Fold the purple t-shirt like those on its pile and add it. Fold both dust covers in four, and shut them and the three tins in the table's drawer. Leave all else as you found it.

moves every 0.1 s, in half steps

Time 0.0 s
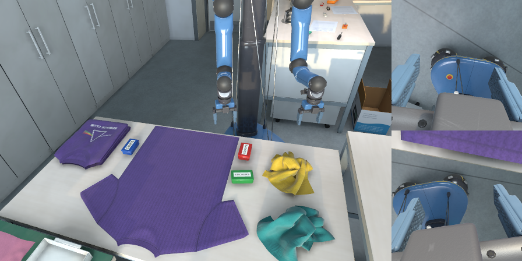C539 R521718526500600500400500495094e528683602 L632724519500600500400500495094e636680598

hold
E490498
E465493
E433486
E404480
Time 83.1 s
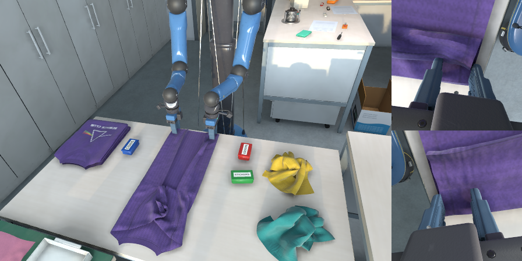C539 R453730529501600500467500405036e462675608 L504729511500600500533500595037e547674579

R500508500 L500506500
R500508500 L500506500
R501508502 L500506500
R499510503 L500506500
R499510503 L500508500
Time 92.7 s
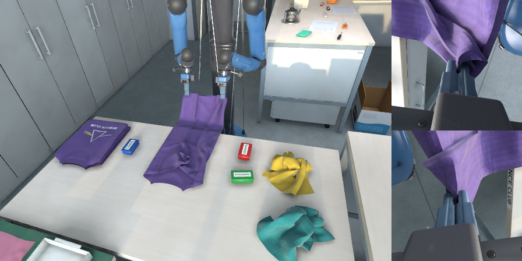C539 R470703579491596473469471409006e462681667 L522703562491596473531528591004e583681625

R483452451489500506500 L483454449489500504500
R482452447485500505500 L482452447485500505500
R481452445483500506500 L481450445483500506500
R481450445485502505500 L481450445482500504500
R481452445485500505500 L481452443485500505500
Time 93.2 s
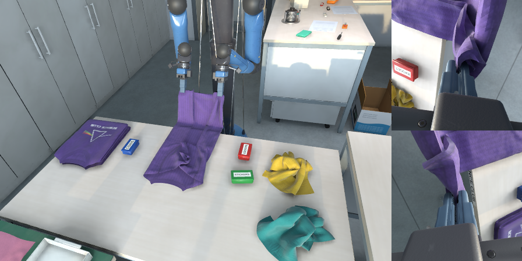C539 R465689564486591460470458414006e465683653 L517689547486591460530542585004e572683616

R481454443483500506500 L481454443485500505500
R481454445485500505500 L481456445485500505500
R483456449487500505500 L481456450485500505500
R483460451487500505500 L483458451487500505500
R484462453487500505500 L484462453489500504500
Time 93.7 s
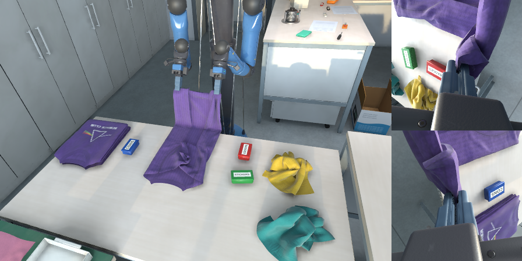C539 R461678551483585450473447420006e467683639 L512678533482584449528553580004e562683606

R485466456489500504500 L485466456489500504500
R486470460491500503500 L486470460489498504500
R489474468491500503500 L489474468491500503500
R491478474492500503500 L491478474492500503500
R495486485 L495488485
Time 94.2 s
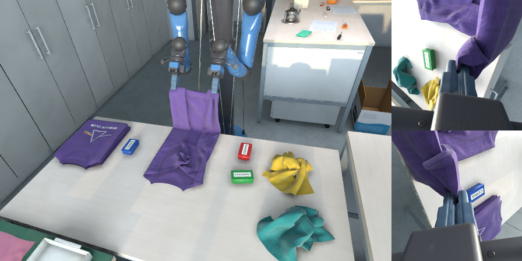C539 R457670540480579442474439425006e467682630 L508670522480579442526561575004e557682599

R499496496498500501500
hold
hold
hold
hold
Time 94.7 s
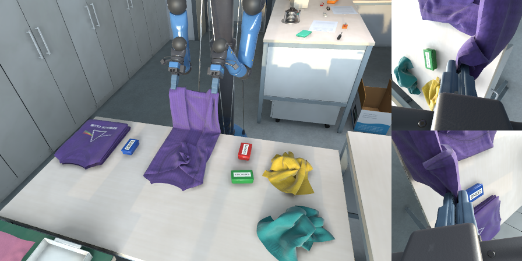C539 R457670540480579442474439425006e467682629 L508670522480579442526562575004e556681598

B503501500
R500498500 B509501499
B516500499
B521499500
B526500500
